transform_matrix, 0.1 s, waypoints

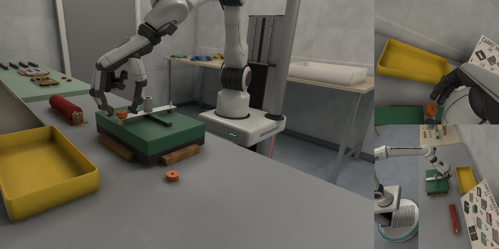R 691 93 939, 0 2 -100, 87 -49 -1, 42, tips 21 35 176, 34 98 178, 9 98 178, -14 57 94, -31 55 84. Camera 1016 686 1145, -65 -67 -35, -73 68 4
matrix: 0.490 0.872 0.002 0.691 0.871 -0.490 0.015 0.093 0.015 -0.006 -1.000 0.939; gripper: 0.042; thumb: 0.021 0.035 0.176; index: 0.034 0.098 0.178; middle: 0.009 0.098 0.178; ring: -0.014 0.057 0.094; little: -0.031 0.055 0.084

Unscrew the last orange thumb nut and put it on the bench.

matrix: 0.925 0.380 -0.006 0.691 0.380 -0.925 -0.002 0.096 -0.006 -0.001 -1.000 0.937; ring: -0.014 0.057 0.093; little: -0.030 0.055 0.084
